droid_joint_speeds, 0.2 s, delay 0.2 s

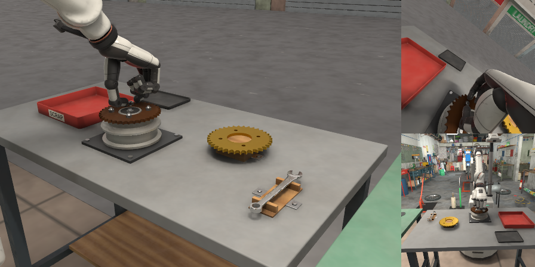R joints -2 -1 124 -3 23 -8, 591 40 82, 0 1 -100, 100 3 0, 8, tips 24 45 154, 25 88 157, 9 61 105, -14 57 93, -30 56 85. Torso joints 409. Base. Camera 18 -751 409, 66 64 -39, 69 -73 -1

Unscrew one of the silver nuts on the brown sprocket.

[-0.24, 0.04, -0.04, -1.30, 0.41, 1.73, 0.94, 0.000, 0.000, 0.000, 0.000, 0.000, 0.000, 0.000, 0.000, 0.000, 0.000, 0.000, 0.000, 0.000, 0.000, 0.000, 0.000, 0.000, 0.000, 0.00]
